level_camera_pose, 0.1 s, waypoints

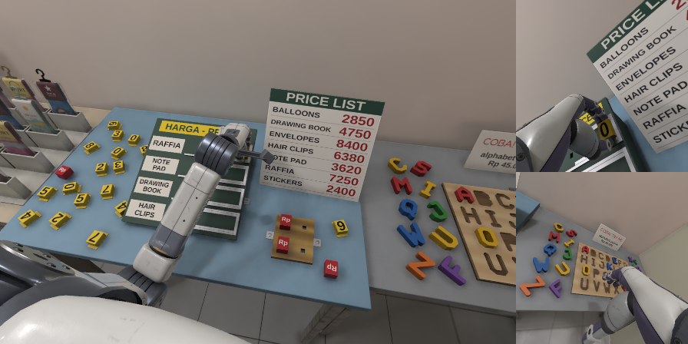R 530 430 141, 0 100 0, 57 0 82, 96, tips 15 -12 123, 21 106 124, 4 106 125, -13 107 122, -28 104 102. L -43 515 526, 5 94 34, -15 34 -93, 31, tips 15 -23 124, 24 -69 125, 7 -69 125, -10 -43 56, -22 -42 51. Base. Head 25 49. Camera 638, 0 76 65, 100 0 0
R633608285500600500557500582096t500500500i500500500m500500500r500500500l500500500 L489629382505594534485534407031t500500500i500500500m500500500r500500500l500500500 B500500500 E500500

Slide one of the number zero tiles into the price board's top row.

R633608285500600499557500582096 L489629382506594534483534408035t500503500i500497500m500497500r499500500 B500501500 E499500
